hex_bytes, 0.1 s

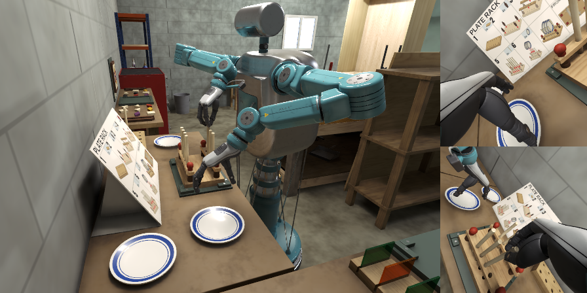R -40 303 948, -2 100 -1, -72 -2 -69, 2, tips 15 39 124, 24 55 125, 6 57 125. L -10 411 671, 0 100 0, 95 0 32, 96, tips 15 12 123, 21 -106 124, 4 -106 125. Base. Camera 516, 0 39 92, 100 -1 0

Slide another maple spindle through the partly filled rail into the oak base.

800800822800800800FFF800800800800800800800800800800800800800800800000800800800800800800800800800800800800
